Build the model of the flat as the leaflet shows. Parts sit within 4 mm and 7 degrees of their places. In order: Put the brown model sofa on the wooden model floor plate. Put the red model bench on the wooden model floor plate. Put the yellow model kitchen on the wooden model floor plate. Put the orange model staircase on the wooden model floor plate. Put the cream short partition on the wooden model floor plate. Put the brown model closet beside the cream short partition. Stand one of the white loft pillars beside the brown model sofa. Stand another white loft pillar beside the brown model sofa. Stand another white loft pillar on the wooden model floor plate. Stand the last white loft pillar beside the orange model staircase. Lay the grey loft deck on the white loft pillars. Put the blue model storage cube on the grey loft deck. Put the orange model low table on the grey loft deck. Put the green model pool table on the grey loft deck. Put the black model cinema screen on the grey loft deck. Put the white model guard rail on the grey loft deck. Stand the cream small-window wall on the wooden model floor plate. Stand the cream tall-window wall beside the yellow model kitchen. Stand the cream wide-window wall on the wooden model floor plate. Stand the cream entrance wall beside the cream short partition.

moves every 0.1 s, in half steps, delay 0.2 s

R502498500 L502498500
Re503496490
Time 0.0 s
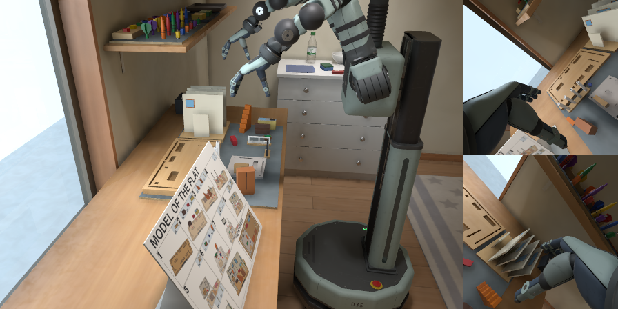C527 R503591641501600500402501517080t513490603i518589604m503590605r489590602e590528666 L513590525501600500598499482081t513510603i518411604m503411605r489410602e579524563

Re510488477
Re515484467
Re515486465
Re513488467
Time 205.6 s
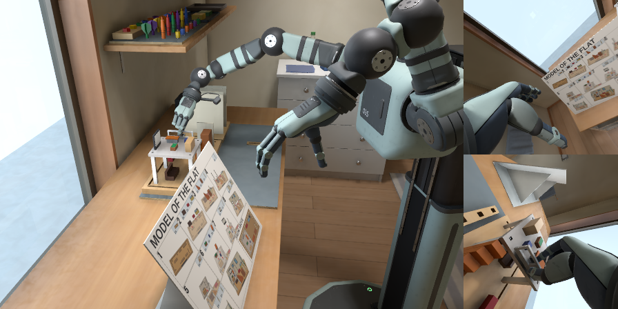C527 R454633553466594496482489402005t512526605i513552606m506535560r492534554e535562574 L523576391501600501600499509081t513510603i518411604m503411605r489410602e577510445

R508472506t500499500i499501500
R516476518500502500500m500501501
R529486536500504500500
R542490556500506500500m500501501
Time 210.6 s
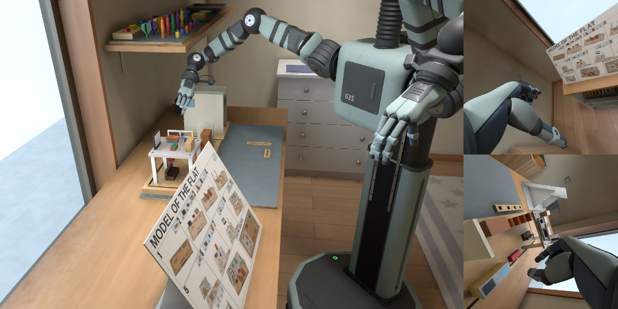C527 R452629593467594490501489401007t512525605i513553606m506537562r492534555e521551613 L570576404501600501587499549081t513510603i518411604m503411605r489410602e597510475

hold
Rt500496501i500506501m499500504
Rt500485501i500517501m499502517
Rt500474500i504527500m498520535
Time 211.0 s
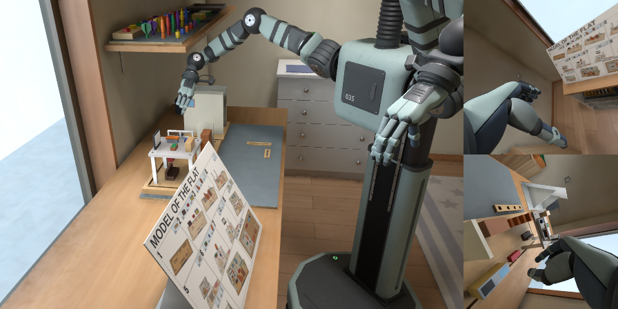C527 R452629593467594490501489401008t512525605i512555606m505537563r492534555e521551613 L570576404501600501587499549081t513510603i518411604m503411605r489410602e597510475

Rt501470498i505527498m500546537
Rt501478497i505519497m501545523
Ri505509498m502533507
Rm501515500
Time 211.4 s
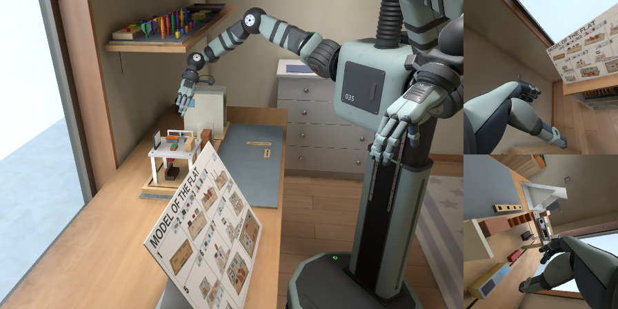C527 R452629593467594490501489401073t513494605i517586605m504575605r492534555e521551613 L570576404501600501587499549081t513510603i518411604m503411605r489410602e597510475

hold
Ri500501500
hold
hold
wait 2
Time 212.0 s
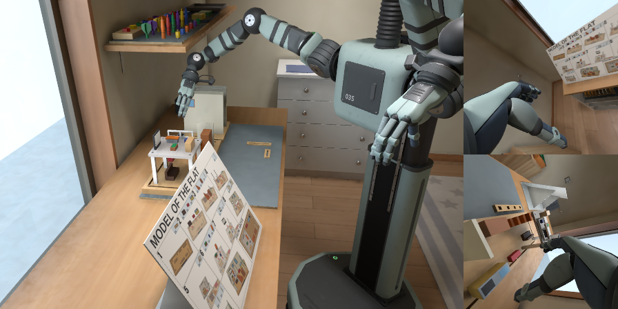C527 R452629593467594490501489401080t513490603i520588605m505589605r492534555e521551613 L570576404501600501587499549081t513510603i518411604m503411605r489410602e597510475

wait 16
R525504492501522502500t500507502i500497501m500498500
R548510487503546501500t500511502i500494501m500494500
R572506490505558503500t500513501i500491500m500491500e519410442
R586500494506562505500t499512500i500491500m500490500e523418440
R590488507506566505500t499509500m500489500e534424449
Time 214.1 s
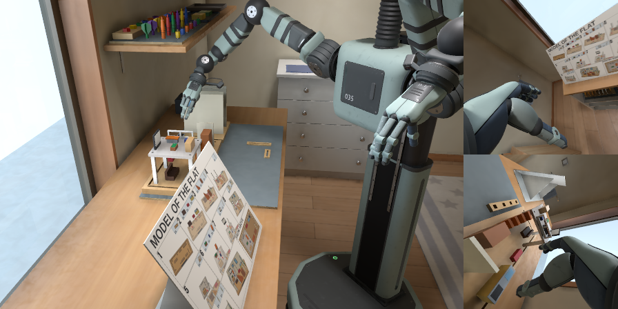C527 R461631592464593501474491404070t513500605i520581607m505584605r492534555e524537605 L570576404501600501587499549081t513510603i518411604m503411605r489410602e597510475

R588478527507566502500t500509500i500494499m500489500e532432442
R572466549506560500500t500510500i500492500m500489500e528446443
R551460564504550501500t500511500i500490500m500489500e519464446
R527462573504530501500t500510500i500490500m500489500e509482470
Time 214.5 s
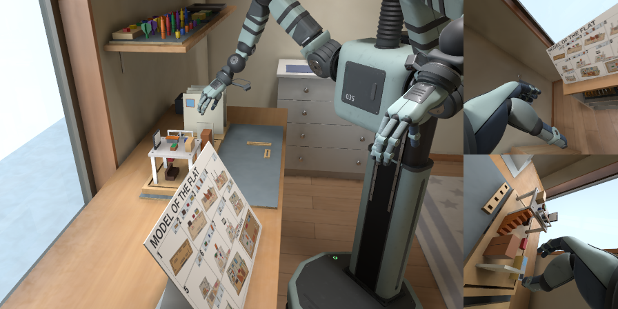C527 R478626598468592523432494427046t513512605i519571606m505570605r492534555e531522593 L570576404501600501587499549081t513510603i518411604m503411605r489410602e597510475

R504468580504506499500t500510500i500489500m500489500e494504494
R481476586506480498500t500504500i500489500m500495500e485524532
R465486589506460500500t500504500i500494500m500495500
R453496584507448502500t500501499i500498499m500499499
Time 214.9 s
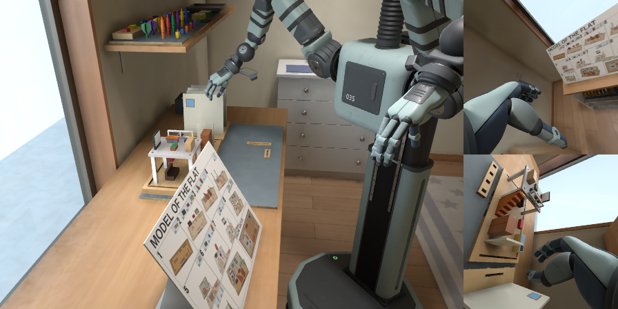C527 R480619615470591528427497431022t512523605i520558606m505557605r492534555e531522592 L570576403501600501587499549081t513510603i518411604m503411605r489410602e597510475

R450502574505444503500i500498500m500499500
R451504564505444503500t500501500i500499500
R454508554505446503500t500505499i500497499m500498499
R463510541505456503500t501507499i500497499m500497499r500500498
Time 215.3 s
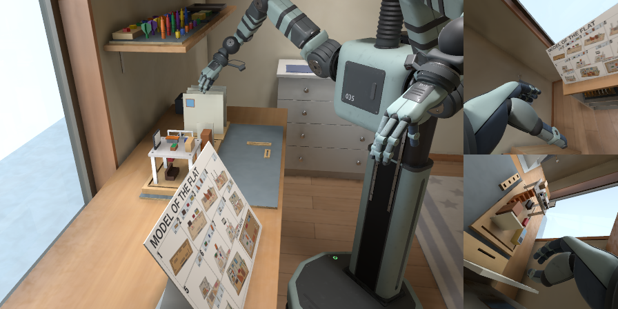C527 R468619632460590516460499408019t513524604i520555606m505556605r492534555e530537613 L570576404501600501587499549081t513510603i518411604m503411605r489410602e597510475

R474512531503468503500i500497499m500497499
R487508519503482501500r500500498
R497502509503494501500t499495501i500502501m500500501r500500502
hold
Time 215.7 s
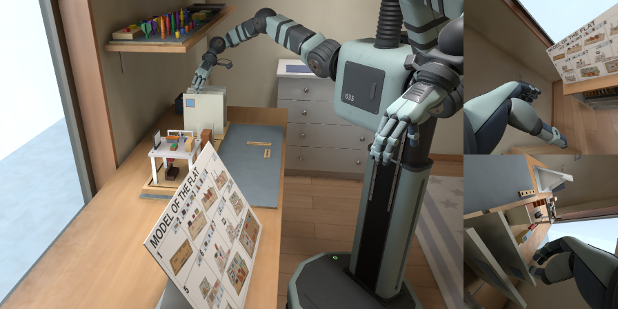C527 R462622639456589507485501401009t513531603i520551604m505553604r492534553e532556627 L570576404501600501587499549081t513510603i518411604m503411605r489410602e597510475

hold
R501500497
R502512499
R504526501
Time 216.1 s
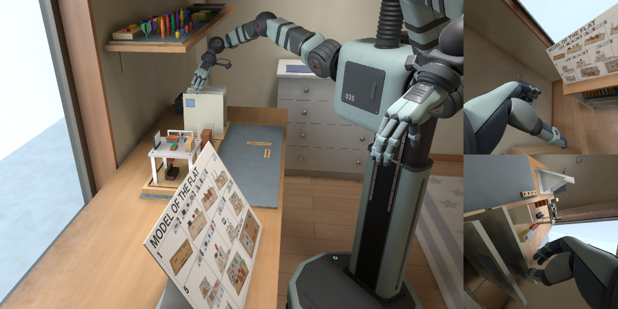C527 R462622639455589508485501401016t512525604i520554606m505554605r492534555e532556627 L570576404501600501587499549081t513510603i518411604m503411605r489410602e597510475

R504530499
R503526497t500501500i500498500m500499500
R503518497t501505499i500497499m500498499
R503512497t500501500i500499500m500499500
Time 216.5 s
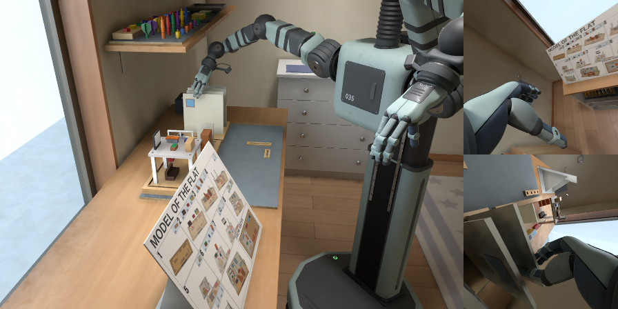C527 R462628639455589508485501401016t512525604i520553606m505553605r492534555e531559627 L570576404501600501587499549081t513510603i518411604m503411605r489410602e597510475

hold
R504500499
Rt500501500i500498500m500499500
Rt500504500i500494500m500495500
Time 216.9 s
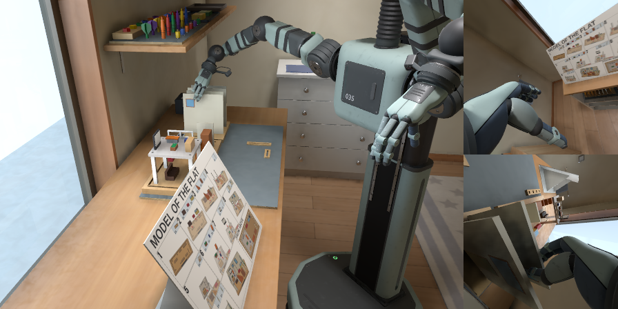C527 R462630639455589508485501401013t513527604i520552606m505552605r492534555e530560627 L570576404501600501587499549081t513510603i518411604m503411605r489410602e597510475

hold
Rt500504500i500494500m500495500
Rt500504500m500495500
Rt500501500i500499499m500495500
Rt500503499i500496498m500499499
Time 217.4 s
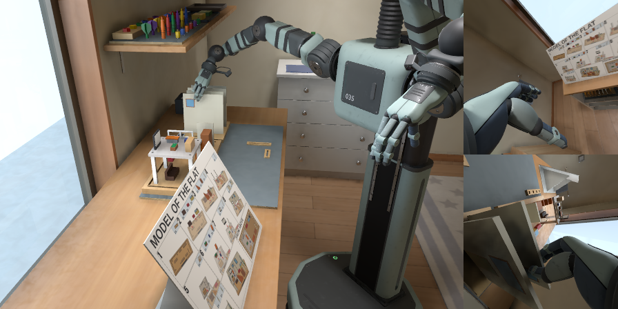C527 R462630639455589508485501401004t513530605i520547606m505547605r492534555e530560627 L570576404501600501587499549081t513510603i518411604m503411605r489410602e597510475

Rt501508497i499494498m500497498r500500499
Rt501514495i498492498m499495497r500500497
Rt501514495i498491497m499494497
Rm499493497
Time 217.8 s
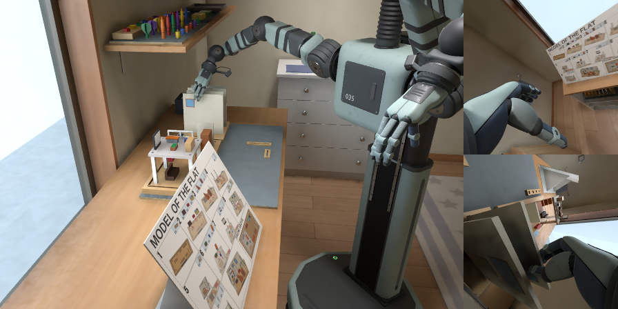C527 R462630639455589508485501401002t513531604i520546606m505546605r492534555e530560627 L570576404501600501587499549081t513510603i518411604m503411605r489410602e597510475

Rt502514495r500500498
Rm500494497r500500498
Rr500500498
hold
R504496499i497491497r500500498
R503490495
R501480491
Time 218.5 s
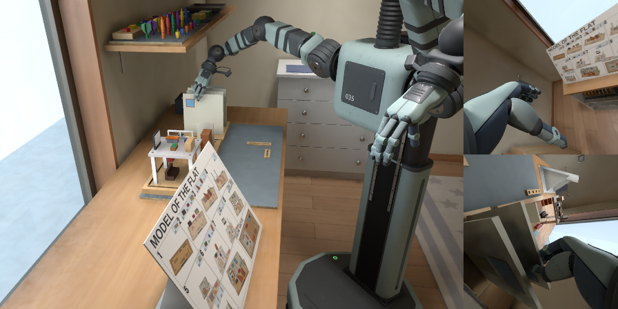C527 R462630638455589508485501401001t513532604i521546606m505545605r492534550e530560627 L570576404501600501587499549081t513510603i518411604m503411605r489410602e597510475

R502466493r500501498
R501458497
R502468499
hold
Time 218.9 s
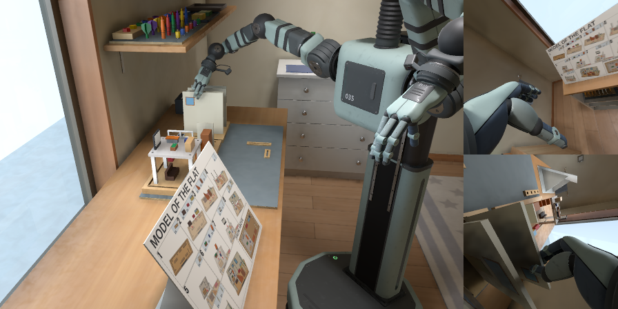C527 R462626638455589508485501401001t513531604i520545606m505545605r492535548e531556626 L570576404501600501587499549081t513510603i518411604m503411605r489410602e597510475

R504498501r499501499
hold
hold
hold
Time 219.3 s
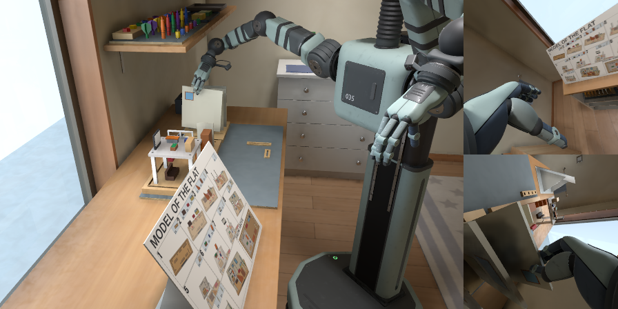C527 R461623638455589508485501401001t513532604i520545606m505545605r491536547e531556626 L570576404501600501587499549081t513510603i518411604m503411605r489410602e597510475

R503496497
hold
R503498497
hold
